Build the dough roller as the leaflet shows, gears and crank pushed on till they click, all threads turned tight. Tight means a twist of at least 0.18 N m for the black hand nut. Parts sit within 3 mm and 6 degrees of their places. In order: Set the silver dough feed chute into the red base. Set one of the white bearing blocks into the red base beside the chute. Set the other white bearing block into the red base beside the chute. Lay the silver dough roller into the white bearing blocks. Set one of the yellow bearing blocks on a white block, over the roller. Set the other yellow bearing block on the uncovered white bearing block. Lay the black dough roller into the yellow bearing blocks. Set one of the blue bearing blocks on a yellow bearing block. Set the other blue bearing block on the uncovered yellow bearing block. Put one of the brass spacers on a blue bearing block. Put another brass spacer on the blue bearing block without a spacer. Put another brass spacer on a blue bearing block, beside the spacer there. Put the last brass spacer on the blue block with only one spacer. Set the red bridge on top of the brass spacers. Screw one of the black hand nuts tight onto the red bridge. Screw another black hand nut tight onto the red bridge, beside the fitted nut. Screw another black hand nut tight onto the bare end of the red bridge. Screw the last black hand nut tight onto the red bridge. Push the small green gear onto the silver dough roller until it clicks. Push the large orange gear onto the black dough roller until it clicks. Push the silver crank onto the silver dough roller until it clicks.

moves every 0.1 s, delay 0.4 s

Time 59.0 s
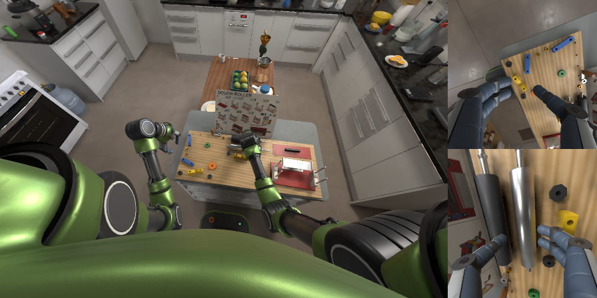C563 R533713368503598517487517402050t500466645i512533647m488533647e549654258 L431667340500600499553501585035t500526645i512474646m488474646e444657255 E508562

L463501506500489501500
L479500503500493501500
hold
hold
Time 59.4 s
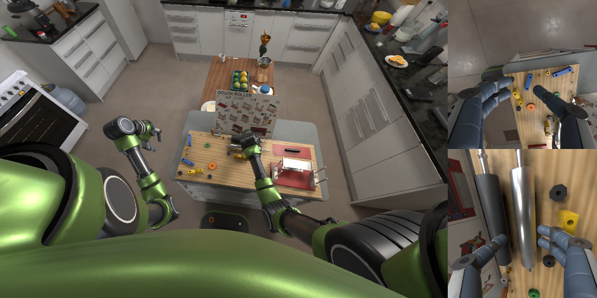C563 R533713368503598517487517402050t500466645i512533647m488533647e549654257 L409667344501600500535500594035t500526645i512474646m488474646e439656262 E508562

hold
hold
hold
L502499499
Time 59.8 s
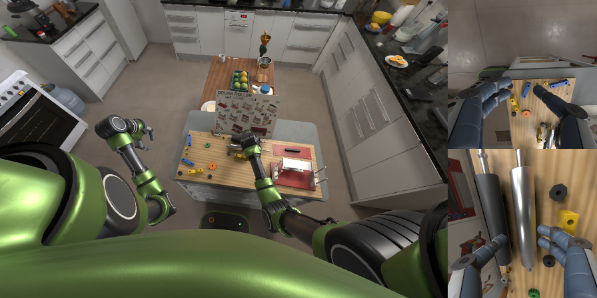C563 R533713368503598517487517402050t500466645i512533647m488533647e549654257 L402668345501600500527500596035t500526645i512474646m488474646e436655265 E508562

R502499499 L503499499
hold
R502499499
hold
hold
